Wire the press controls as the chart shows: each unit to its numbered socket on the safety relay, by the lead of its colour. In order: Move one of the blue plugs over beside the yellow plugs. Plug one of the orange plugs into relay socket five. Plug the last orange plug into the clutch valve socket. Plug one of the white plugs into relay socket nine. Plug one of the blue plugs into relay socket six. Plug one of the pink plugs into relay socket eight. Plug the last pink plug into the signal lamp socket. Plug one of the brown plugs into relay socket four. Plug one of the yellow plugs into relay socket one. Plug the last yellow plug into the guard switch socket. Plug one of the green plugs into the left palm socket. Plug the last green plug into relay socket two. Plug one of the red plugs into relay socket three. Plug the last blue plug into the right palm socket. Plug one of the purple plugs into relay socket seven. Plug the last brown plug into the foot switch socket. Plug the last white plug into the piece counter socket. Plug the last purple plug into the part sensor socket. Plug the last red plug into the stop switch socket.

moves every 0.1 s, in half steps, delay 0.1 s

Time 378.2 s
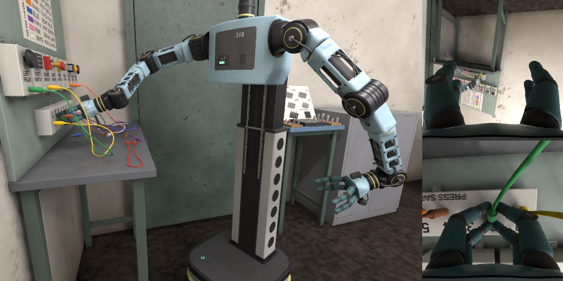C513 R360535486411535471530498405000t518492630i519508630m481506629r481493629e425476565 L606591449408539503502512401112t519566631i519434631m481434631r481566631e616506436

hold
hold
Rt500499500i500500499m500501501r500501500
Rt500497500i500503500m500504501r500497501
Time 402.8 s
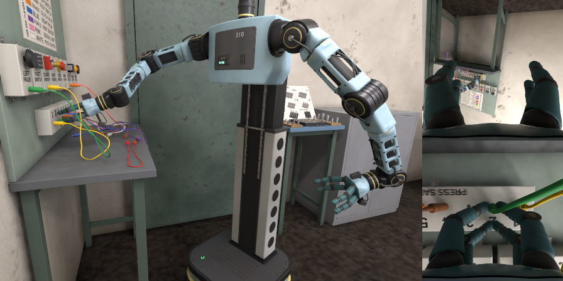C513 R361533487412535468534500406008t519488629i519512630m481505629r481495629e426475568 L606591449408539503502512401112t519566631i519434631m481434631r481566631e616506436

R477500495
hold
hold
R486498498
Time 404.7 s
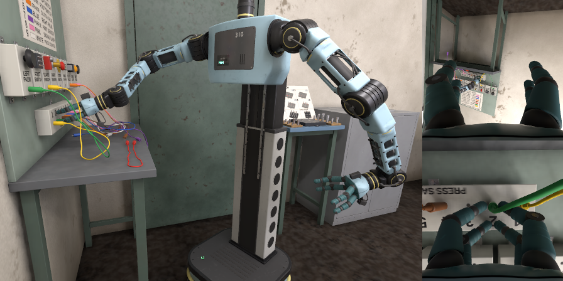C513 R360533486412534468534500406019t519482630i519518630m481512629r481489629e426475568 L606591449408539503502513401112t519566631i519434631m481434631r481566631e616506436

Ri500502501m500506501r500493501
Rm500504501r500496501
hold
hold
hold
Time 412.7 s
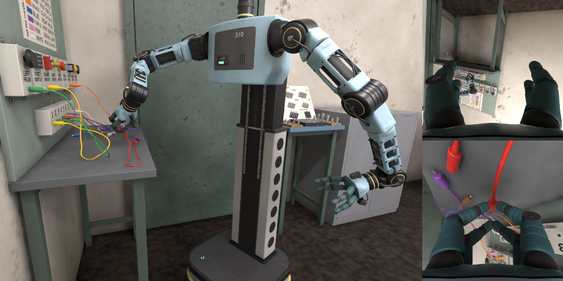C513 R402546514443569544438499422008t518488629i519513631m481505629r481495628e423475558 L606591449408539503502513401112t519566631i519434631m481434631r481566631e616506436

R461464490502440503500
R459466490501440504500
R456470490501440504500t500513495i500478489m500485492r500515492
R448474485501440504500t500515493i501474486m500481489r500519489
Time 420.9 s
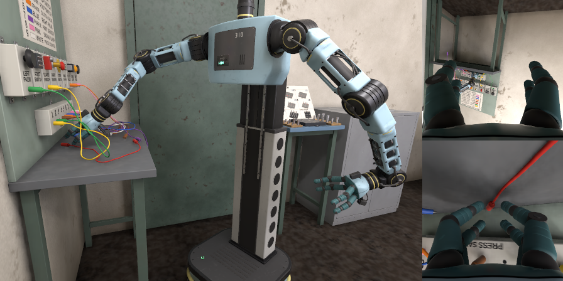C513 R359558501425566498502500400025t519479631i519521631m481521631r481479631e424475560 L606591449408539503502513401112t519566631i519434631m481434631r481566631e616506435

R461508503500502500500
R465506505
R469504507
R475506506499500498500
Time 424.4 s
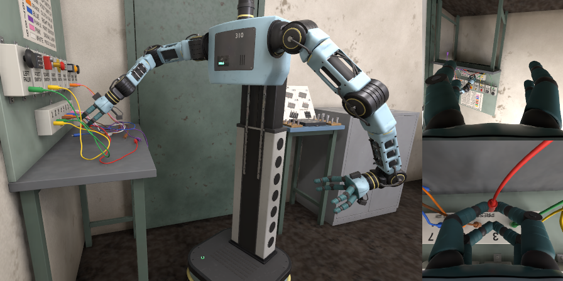C513 R371538503428565477531500405008t519487629i519511628m481505627r481495627e430467580 L606591449408539503502512401112t519566631i519434631m481434631r481566631e616506435

R447492481t500519491i501471483m500478486r500522486
Rt500520489i501470481m500477484r500523484
Rt500522489i501468480m500475483r500524483
R501498502t500517492i501475486m500482489r500518489
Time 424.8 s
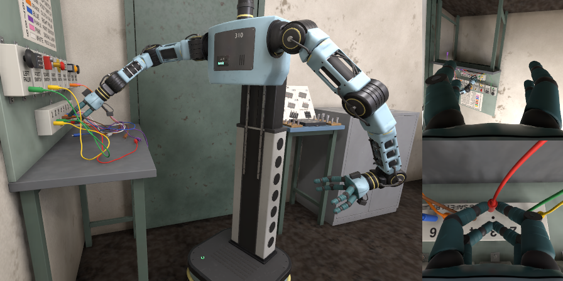C513 R363536500428565475534500406008t519487629i519511629m481505627r481495627e429466578 L606591449408539503502513401112t519566631i519434631m481434631r481566631e616506435

Rt500511496i501483492m500490495r500510495
R500498500498498501500t500508497i501487494m500494497r500506497
R496496498499494506500i501487494
R492490496498488511500i501487494
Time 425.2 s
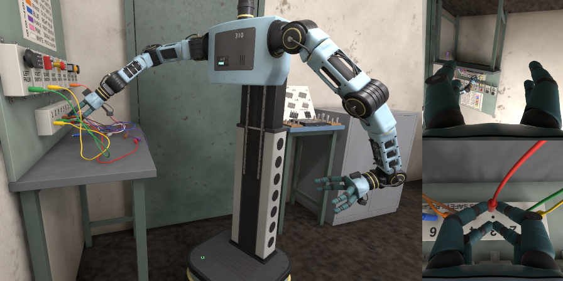C513 R363535500428564473535500406009t519487629i519512629m481506627r481494627e429466578 L606591449408539503502513401112t519566631i519434631m481434631r481566631e616506435

R489488495496484515500i501486494
R489486495496482515500i501486494
R487490495i501486494
R484494494498494504500i502486494
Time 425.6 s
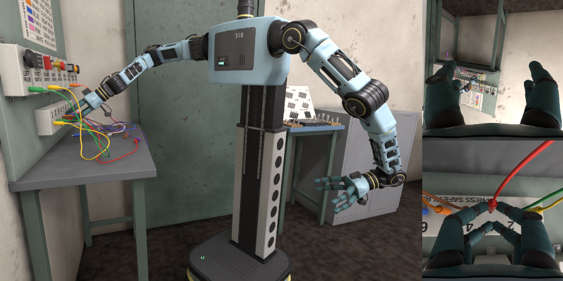C513 R361534499426558466543501410009t519487629i519512629m481506627r481494627e430466579 L606591449408539503502512401112t519566631i519434631m481434631r481566631e616506435

Ri502486494
Ri502486494
R500498500i502486494
Ri502486494
Ri502486494
R500500500i502486494
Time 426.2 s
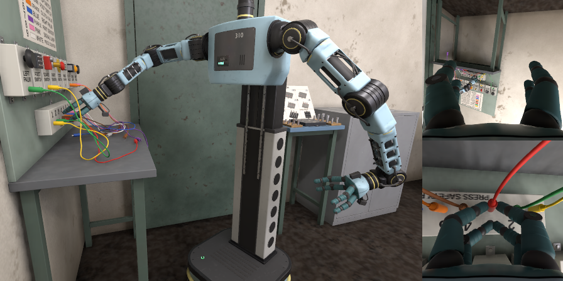C513 R359533498426557464544501410009t519487629i519512629m481506627r481494627e430466579 L606591449408539503502512401112t519566631i519434631m481434631r481566631e616506435

R496500498500500503500i502486494
R492502496497500507500i502486494
R488500496t500510497i502485494m500492497r500508497
R488500496499500506500i502485494
R493498500496500512500i502485493m500492496r500508496
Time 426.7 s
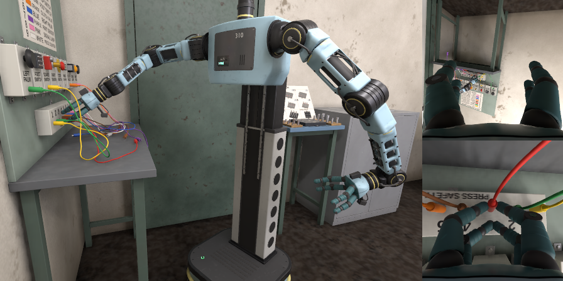C513 R358533497424555464544501410009t519487629i519512629m481506627r481494627e429467578 L606591449408539503502512401112t519566631i519434631m481434631r481566631e616506435

R501498502492500523500i502484493
R504496502491500526500i502484493
R503494500492500520500i503484493
R500496500496500512500i503484493
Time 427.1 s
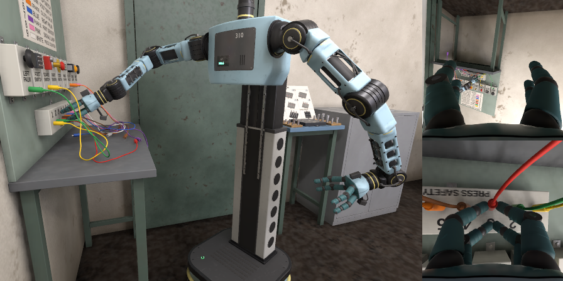C513 R357533497419545462544503410009t519487630i519512629m481506627r481494627e429468577 L606591449408539503502512401112t519566631i519434631m481434631r481566631e616506435

R497498500t499512495i503481491m500488494r500512494
R492498499t499515493i503477488m500484491r500515491
R486498498498500501500t499518491i503474485m500481488r500519488
R482498495t500520490i503471482m500478486r500522486e492498486
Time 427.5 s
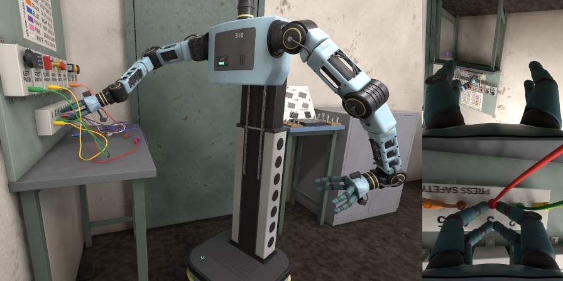C513 R357532497417540462543504410008t519487630i519512629m481506627r481495627e429469577 L606591449408539503502512401112t519566631i519434631m481434631r481566631e616506435

R480498492t500521489i502468479m500475483r500525483
R480500492497500507500t500522488i502467478m500474482r500526482
R481502494496500512500i502467478
R482502495494500516500i503467478
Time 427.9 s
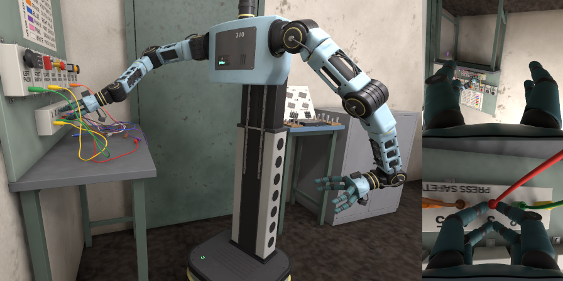C513 R356532497417539461543503410007t519488629i519511629m481505627r481495627e429469576 L606591449408539503502512401112t519566631i519434631m481434631r481566631e616506435

R488502496494500519500i503467478
R488502496494500519500i503467478
R488502496493500517500i503467478
R488502496i503467478
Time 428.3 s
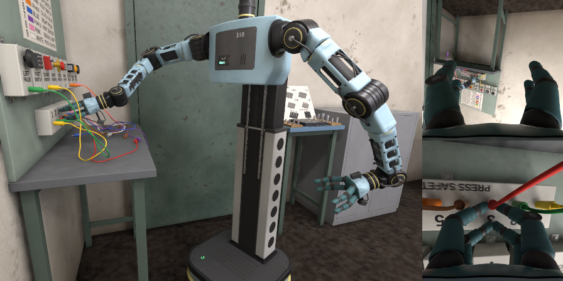C513 R356532497413530460543505410007t519488629i519511629m481505627r481495627e428471575 L607591449408539503502512401112t519566631i519434631m481434631r481566631e616506435

R488502496497500507500i503467478
Ri503467478
Ri503467478
Ri503467478
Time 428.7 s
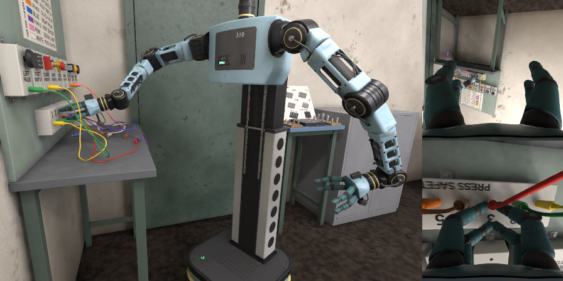C513 R356532497412525459543505410007t519488629i519511629m481505627r481495627e428471574 L606591449408539503502512401112t519566631i519434631m481434631r481566631e616506435

R488502496i503467478
R496500498i503467478
R504500502i503467478
R507500503500500503500i503467477
Ri503466477
R504498502t499517493i504472484m500481488r500519488
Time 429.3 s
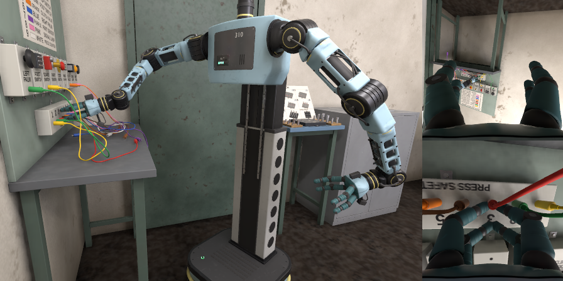C513 R356532497412525459543505410007t519488629i519511629m481505627r481495627e428471575 L606591449408539503502513401112t519566631i519434631m481434631r481566631e616506435

Rt499511496i504480490m500489494r500511494
Rt499508498i505485493m500493497r500507497
Rt500507498i503488495m500494498r500506498
Rt500503499i501496498m500498499r500502499
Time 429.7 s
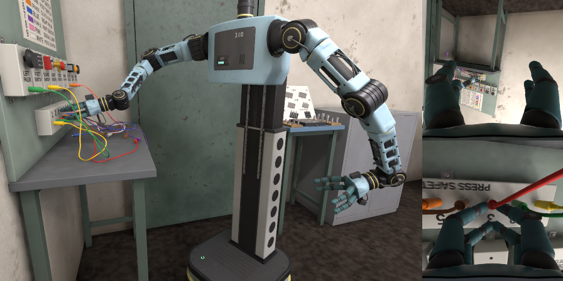C513 R356532497412524459543505410009t518487630i519512629m481506628r481494627e428471575 L606591449408539503502512401112t519566631i519434631m481434631r481566631e616506435

R500498500t500500499i500501500m500500499r500500499
Rt500497500i500503500m500502500r500498500
Rt500495500i500504500m500504500r500496500
Rt500496500
R501500502500502497500i500503500m500506501r500494501
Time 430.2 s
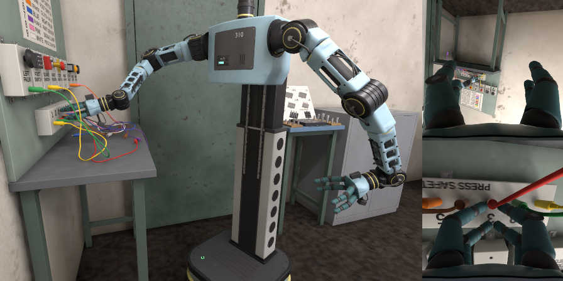C513 R356532497412524459543505410016t518483630i519515630m481509628r481491628e428471575 L606591449408539503502512401112t519566631i519434631m481434631r481566631e616506435

R511496505502506486500t500498501i500503501m500508502r500492502
R521490509506510474500t500498501i500503501m500508502r500491502
R530486511509510464500t500498501i500503501m500507502r500493502
R532484511511512460500m500505502r500495502
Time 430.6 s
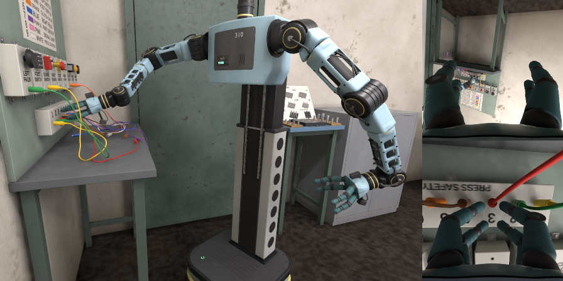C513 R358531498413534464540503408022t518480631i519519630m481516630r481484630e429470576 L606591449408539503502513401112t519566631i519434631m481434631r481566631e616506435

R538480512511512460500t500499500i500502500r500497501
R546472517513510459500m500502501r500498501
R563452524513506459500i500501500
R574440526513502459500m500501500
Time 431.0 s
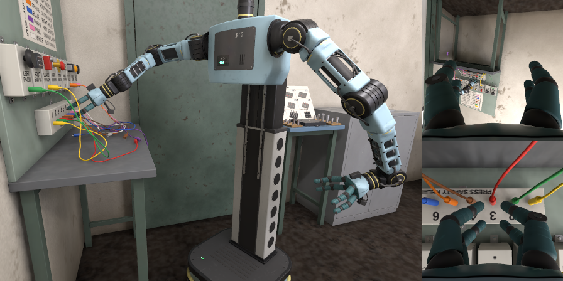C513 R366528501422556473534501406025t518479631i519521631m481520631r481480631e431466581 L606591449408539503502513401112t519566631i519434631m481434631r481566631e616506435

R560450519509500471500
hold
R510492503
hold
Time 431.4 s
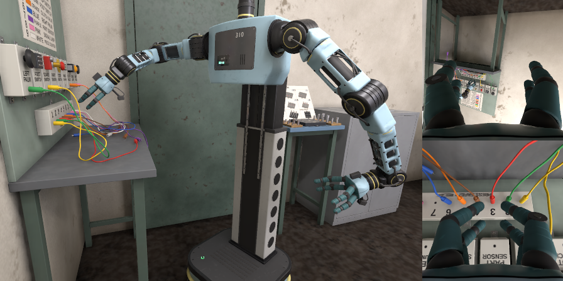C513 R375521504432569476534500406025t518479631i519521631m481521631r481479631e435462587 L606591449408539503502512401112t519566631i519434631m481434631r481566631e616506435

hold
R535494487
R572488474500500497500
R598482462
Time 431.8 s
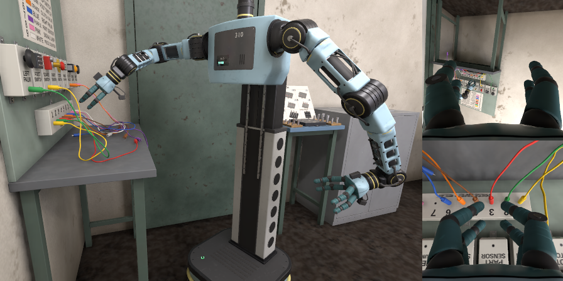C513 R380520502432569476534500406025t518479631i519521631m481521631r481479631e435462587 L606591449408539503502512401112t519566631i519434631m481434631r481566631e616506435

R603482459502500496500
R603482459502500496500
R596484462502500496500
R566488473
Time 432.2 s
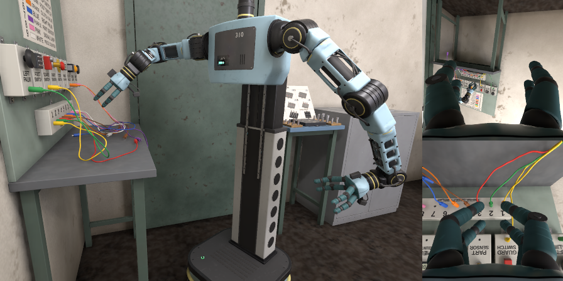C513 R396517496433571477534500406025t518479631i519521631m481521631r481479631e433463584 L606591449408539503502512401112t519566631i519434631m481434631r481566631e616506435

hold
R510498498
R503500500
hold
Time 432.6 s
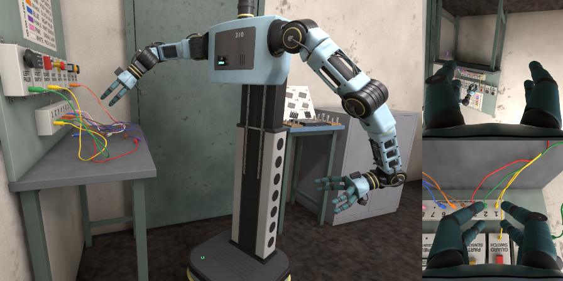C513 R402516493434571477534501406025t518479631i519521631m481521631r481479631e431463581 L606591449408539503502513401112t519566631i519434631m481434631r481566631e616506435

B500500499
B501498493
B503495481
B506491467
B508487455
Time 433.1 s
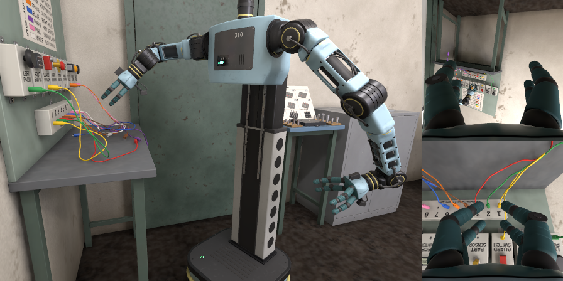C513 R401516499433571480530501405025t518479631i519521631m481521631r481479631e432463587 L602591447408539506498513401112t519566631i519434631m481434631r481566631e609506432

B509484444
B510482436
B511480431
B512479428
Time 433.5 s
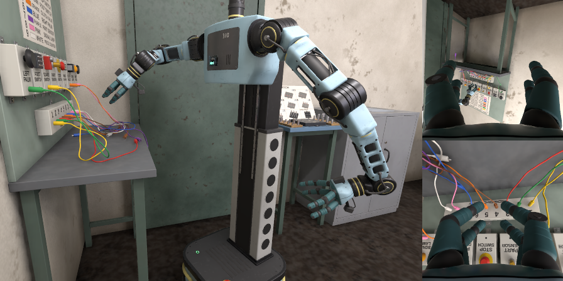C513 R392516523431572490515501401025t518479631i519521631m481521631r481479631e437463604 L584591440410539520483513402112t519566631i519434631m481434631r481566631e591506426

B512479427
B511480430
B510482436
B509484444
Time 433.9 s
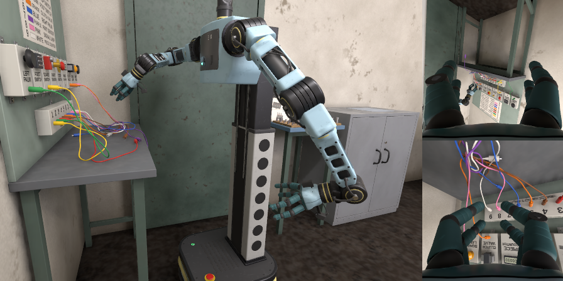C513 R388516559430572505493501400025t518479631i519521631m481521631r481479631e449463628 L557591437417539539462513408112t519566631i519434631m481434631r481566631e561506421

B508487453
B506490465
B503494479
R503498498500500500500
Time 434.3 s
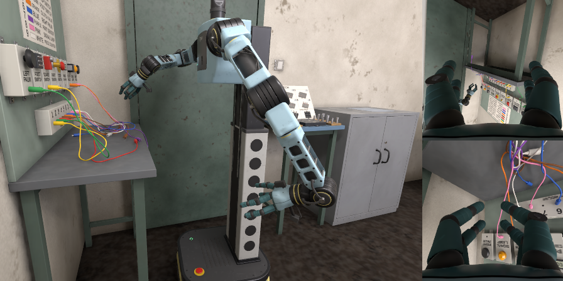C513 R390516584432572515478500402025t518479631i519521631m481521631r481479631e461463642 L539591438424539551449512415112t519566631i519434631m481434631r481566631e540506421

hold
hold
hold
hold
